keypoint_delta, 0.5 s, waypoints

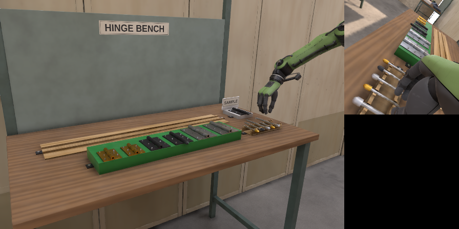R 449 347 1220, 0 100 -5, -85 -3 -52, 20, tips 15 30 124, 23 64 126, 7 64 125, -10 40 66. Base. Camera 431, 1 29 96, 100 -2 0

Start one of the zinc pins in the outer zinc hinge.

R515548485499500508506502513t500500500i501500500r500500500
